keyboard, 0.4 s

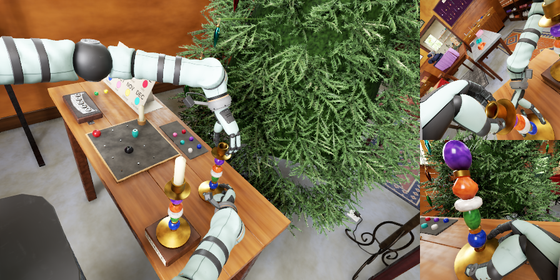R 113 647 501, -50 60 63, 77 -2 63, 38, tips 22 6 104, 19 75 106, 5 37 56. L 106 451 512, -1 100 0, -74 0 68, 28, tips 14 -20 105, 20 -62 105, 5 -60 105. Base. Camera 662, 10 64 76, 99 -15 0

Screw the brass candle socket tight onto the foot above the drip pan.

R> a1 x15 L> a2 s1 q42 z4 thumb 0 4 0 index 0 -2 0 middle 0 -1 0
